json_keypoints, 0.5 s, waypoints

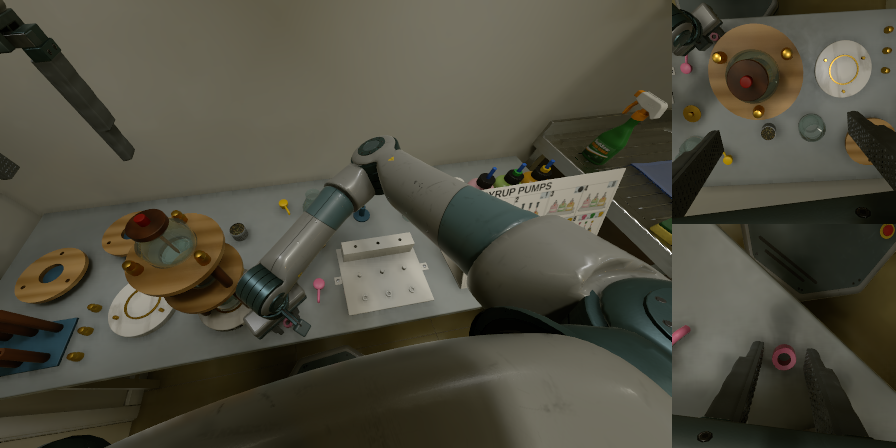R 298 69 816, 0 0 -100, -48 88 0, 42. L 455 260 1280, 0 0 -100, 0 100 0, 128. Base. Head -15 55. Camera 125 -16 1484, 55 -15 -82, -26 -97 0
{"right": {"points": [297.6, 69.5, 935.6, 312.9, 41.9, 815.7, 283.1, 96.3, 815.5]}, "left": {"points": [454.8, 260.0, 1400.2, 454.4, 333.9, 1280.1, 454.7, 185.9, 1280.3]}, "base": [0.0, 0.0, 0.000], "head": [-0.263, 0.961]}

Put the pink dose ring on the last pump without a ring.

{"right": {"points": [297.3, 69.5, 935.6, 306.9, 52.5, 815.7, 288.6, 85.9, 815.5]}, "left": {"points": [454.8, 259.8, 1400.2, 454.4, 333.8, 1280.2, 454.6, 185.8, 1280.2]}, "head": [-0.264, 0.961]}
